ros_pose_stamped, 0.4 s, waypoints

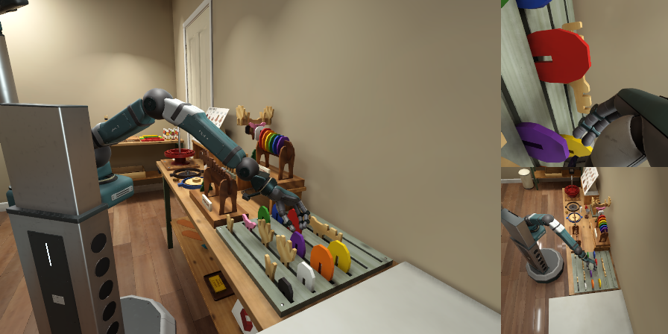R 18 -758 885, -52 -43 -74, 65 -76 0, 24, tips 15 27 125, 24 66 126, 7 67 125. Base. Camera -674 -744 1254, 95 19 -26, 21 -98 3
pose: {position: {x: 0.0182, y: -0.7581, z: 0.8852}, orientation: {x: 0.876, y: 0.320, z: -0.340, w: 0.124}}
gripper: {position: 0.0240}
thumb: {thumb_x: 0.0149, thumb_y: 0.0274, thumb_z: 0.1249}
index: {index_x: 0.0237, index_y: 0.0661, index_z: 0.1257}
middle: {middle_x: 0.0067, middle_y: 0.0667, middle_z: 0.1254}
base: {forward: 0.0000, left: 0.0000, turn_left: 0.000}

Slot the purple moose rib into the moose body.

pose: {position: {x: 0.0191, y: -0.7591, z: 0.8560}, orientation: {x: 0.876, y: 0.320, z: -0.340, w: 0.124}}
gripper: {position: 0.0241}
thumb: {thumb_x: 0.0150, thumb_y: 0.0273, thumb_z: 0.1248}
index: {index_x: 0.0237, index_y: 0.0662, index_z: 0.1257}
